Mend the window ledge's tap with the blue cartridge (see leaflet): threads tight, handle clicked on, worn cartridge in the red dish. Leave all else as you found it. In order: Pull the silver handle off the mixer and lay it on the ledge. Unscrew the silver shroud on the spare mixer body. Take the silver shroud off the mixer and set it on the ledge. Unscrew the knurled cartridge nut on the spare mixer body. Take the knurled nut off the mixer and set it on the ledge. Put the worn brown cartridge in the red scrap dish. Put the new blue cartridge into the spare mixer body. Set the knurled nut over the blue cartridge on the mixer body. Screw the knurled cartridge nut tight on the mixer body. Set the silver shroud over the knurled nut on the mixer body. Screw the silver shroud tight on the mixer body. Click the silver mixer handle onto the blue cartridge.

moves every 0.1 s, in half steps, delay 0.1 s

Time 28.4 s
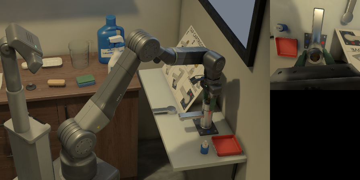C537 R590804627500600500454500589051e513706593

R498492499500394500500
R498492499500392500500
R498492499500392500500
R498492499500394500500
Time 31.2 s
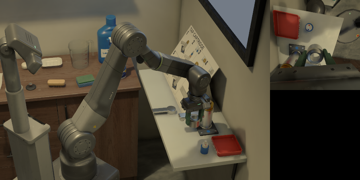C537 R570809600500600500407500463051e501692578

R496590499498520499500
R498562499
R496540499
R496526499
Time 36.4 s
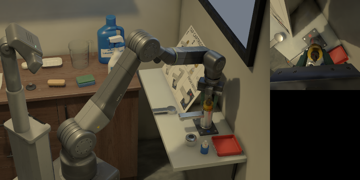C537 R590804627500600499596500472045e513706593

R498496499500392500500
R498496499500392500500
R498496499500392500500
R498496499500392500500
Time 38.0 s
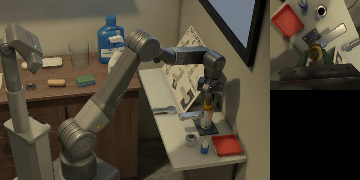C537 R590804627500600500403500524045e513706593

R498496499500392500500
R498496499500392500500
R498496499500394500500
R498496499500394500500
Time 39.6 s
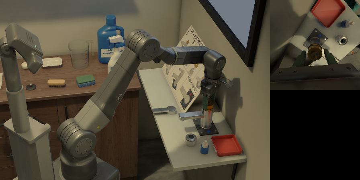C537 R590803627500600500434500425059e513706593

R496498499500610500500
R496498499500608500500
R498498499500608500500
R498498499500610500500
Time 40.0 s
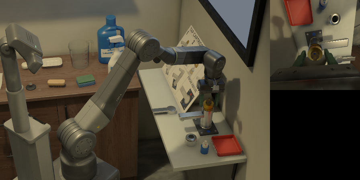C537 R590803627500600500400500497059e513706592

R498498499500610500500
R498498499500610500500
R497498501500610500500
R496498501500610500500
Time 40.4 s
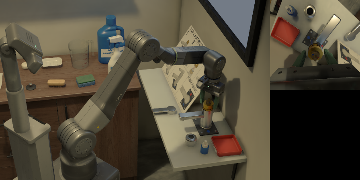C537 R590803627500600500429500571059e513706593

R496498499500610500500
R498498499500610500500
R498498499500610500500
R498498499500608500500
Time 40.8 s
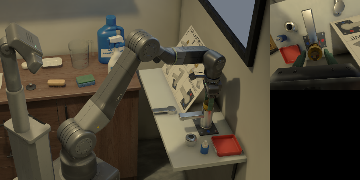C537 R590803627500600500503500600059e513706593

R496498499500608500500
R498498499500610500500
R498498499500610500500
R498498499501610498500
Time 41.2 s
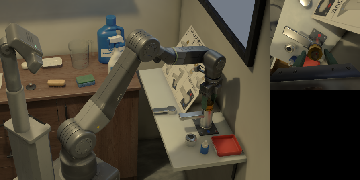C537 R590803627500600500575501566059e513706593

R496498499501610498500
R496498499500610500500
R498498499500602500460
R498498499500568500460
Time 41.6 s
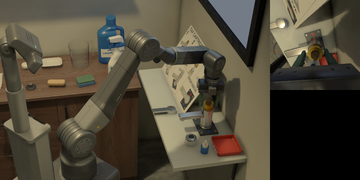C537 R590803627500600500600500491059e513706593

R498498499500530500460
hold
R498498499500500500460
R498498499501500498490
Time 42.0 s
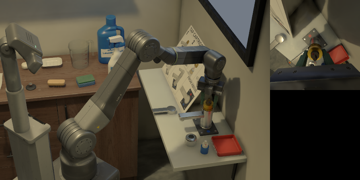C537 R590803627499600500592500460045e513706593

R498498499501500498490
R498498499500500500490
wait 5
R498498499500456500500
R498498499500412500500
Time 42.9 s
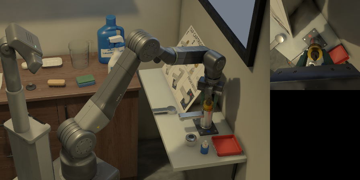C537 R590803627500600500592500460045e513706593

R498498499500394500500
R498498499500392500500
R498498499500392500500
R498498499500392500500
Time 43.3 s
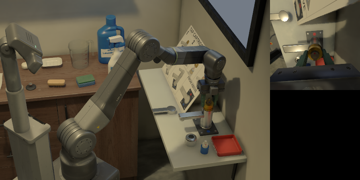C537 R590803627500600500595500530045e513706593

R498498499500394500500
R498498499500394500500
R498498499500392500500
R498498499500392500500
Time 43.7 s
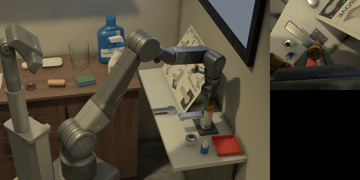C537 R590803627500600500545500589045e513706593

R498498499500392500500
R498498499500392500500
R498498499500392500500
R498498499500394500500
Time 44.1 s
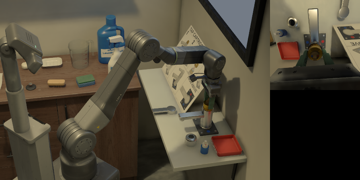C537 R590803627500600500467500595045e513706593

R498498499502394501500
R498498499500392500500
R498498499500392500500
R498498499500392500500
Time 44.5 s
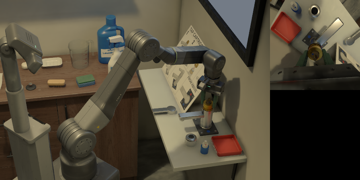C537 R590803627500600500410500543045e513706593

R498498499500392500500
R498498499500394500500
R498498499500394500500
R498498499500392500500
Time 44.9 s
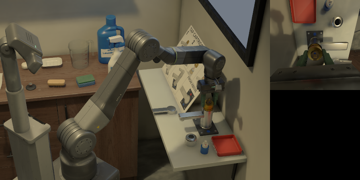C537 R590803627500600500406500465045e513706593

R498498499500392500500
R498498499500398500500
R498498499500422500500
R498498499500450500514
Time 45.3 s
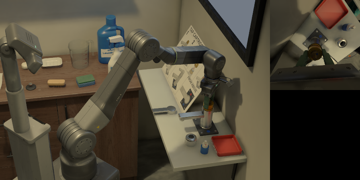C537 R590803627500600500458500409045e513706593

R498498499500474500500
hold
hold
R496498499500508500500
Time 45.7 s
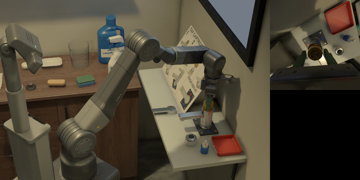C537 R590803627500600500481500402059e513706593

R496498499500546500500
R498498499500586500500
R498500499500606500500
R498500499500610500500
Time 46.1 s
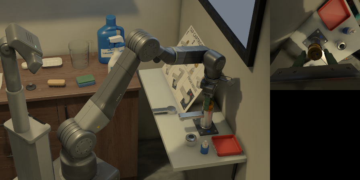C537 R590803627500600500450500413059e513706593

R496498499500610500500
R498498499500610500500
R498498499500610500500
R498498499500610500500
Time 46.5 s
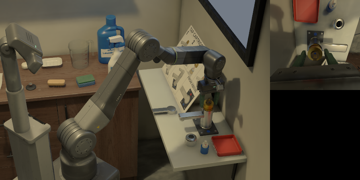C537 R590803627500600500403500477059e513706593

R496498499500608500500
R496498499500608500500
R498498499500610500500
R498498499500610500500
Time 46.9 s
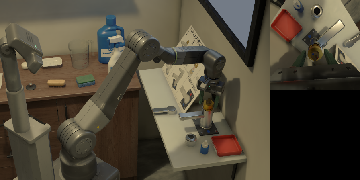C537 R590803627500600500416500555059e513706593

R498498499500610500500
R496498499500610500500
R498498499500610500500
R498498499500610500500
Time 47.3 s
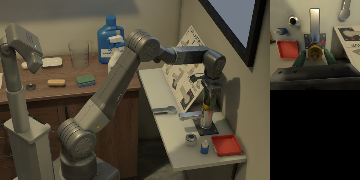C537 R590803627500600500483500598059e513706593

R498498499500610500500
R496498499501610498500
R496498499501610498500
R497498501500608500500
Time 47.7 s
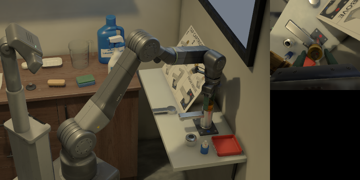C537 R590803627500600500560500580059e513706593

R497498501500608500500
R498498499500610500500
R496498499500610500500
R498498499500602500460
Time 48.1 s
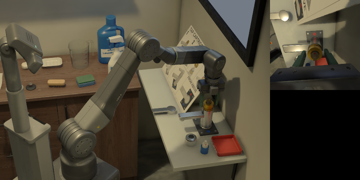C537 R590803627500600500599500511059e513706593

R498498499501568498460
R498498499501530498460
R496498499500508500500
R498498499500502500460
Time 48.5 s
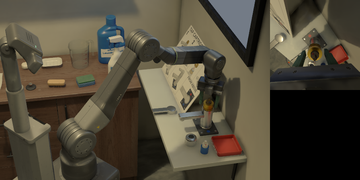C537 R590803627500600500592500461053e513706593

R498498499500500500490
R498498499500500500490
R498498499500500500490
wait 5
R498498499500456500500
R498498499500410500500
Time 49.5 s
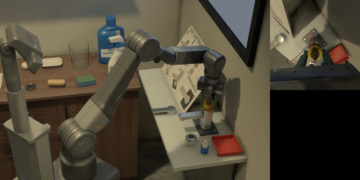C537 R590803627500600500592500460045e513706593

R498498499500394500500
R498498499500394500500
R498498499500392500500
R498498499500392500500
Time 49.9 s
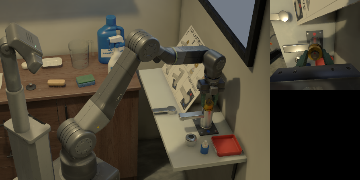C537 R590803627500600500595500530045e513706593

R498498499500392500500
R498498499500392500500
R498498499500394500500
R498498499500394500500
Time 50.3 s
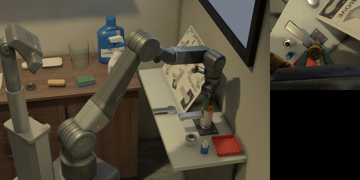C537 R590803627500600500545500589045e513706593

R498498499500392500500
R498498499500392500500
R498498499500392500500
R498498499500392500500
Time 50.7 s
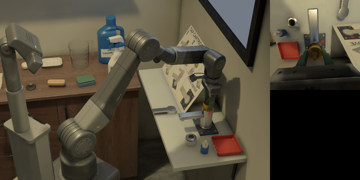C537 R590803627500600500468500595045e513706593

R498498499500392500500
R498498499500394500500
R498498499500394500500
R498498499500392500500
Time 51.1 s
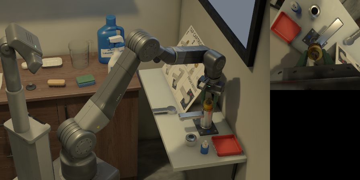C537 R590803627500600500410500543045e513706593

R498498499500392500500
R498498499500392500500
R498498499500392500500
R498498499500392500500
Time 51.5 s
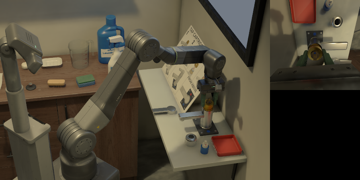C537 R590803627500600500406500465045e513706593

R498498499500394500500
R498498499500398500500
R498498499500422500500
R498498499500450500514
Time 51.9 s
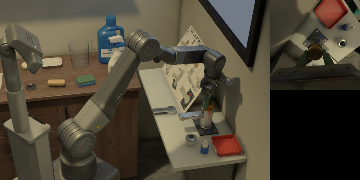C537 R590803627500600500458500409045e513706593

R498498499500474500500
hold
hold
hold
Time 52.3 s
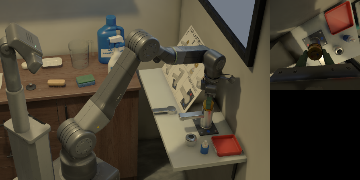C537 R590803627500600500481500402057e513706593

hold
R496498499500508500500
R498498499500546500500
R498498499500586500500
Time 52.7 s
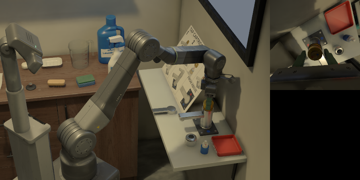C537 R590803627500600500479500402059e513706593

R498500499500606500500
R496498499500610500500
R496498499500610500500
R498498499500610500500
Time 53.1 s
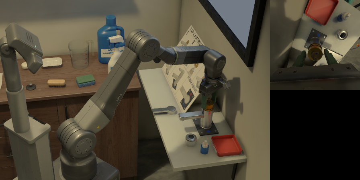C537 R590803627500600500420500440059e513706593

R498498499500610500500
R498498499500608500500
R496498499500608500500
R498498499500610500500
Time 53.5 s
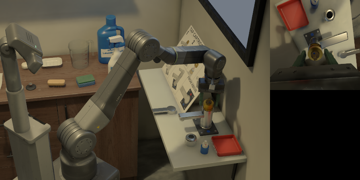C537 R590803627500600500401500517059e513706592

R498498499500610500500
R498498499500610500500
R496498499500610500500
R496498499500610500500
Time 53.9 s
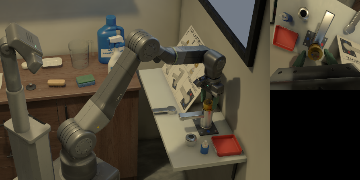C537 R590803627500600500445500584059e513706592

R497498501500610500500
R497498501500610500500
R498498499500608500500
R497498497500608500500
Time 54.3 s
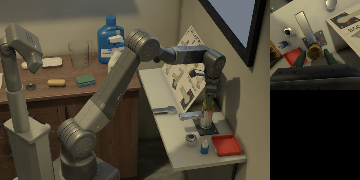C537 R590803627500600500523500597059e513706593

R498498499500610500500
R498498499500610500500
R498500499500610500500
R496498499500610500500
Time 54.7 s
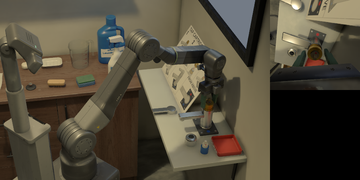C537 R590803627500600500587500550059e513706593

R498498499500610500500
R498498499501602498460
R498498499501568498460
R496498501500530500460
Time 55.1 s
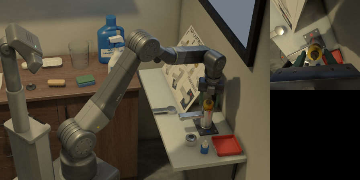C537 R590803627500600500596500473059e513706592

hold
R498498499500500500460
R498498499500500500490
R498498499500500500490
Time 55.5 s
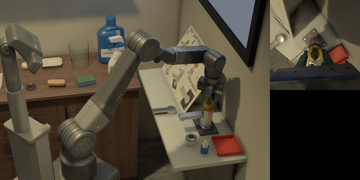C537 R590803627500600500592500460045e513706593

R498498499500500500490
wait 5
R498498499500454500500
R498498499500408500500
R498496499500392500500
R498496499500390500500
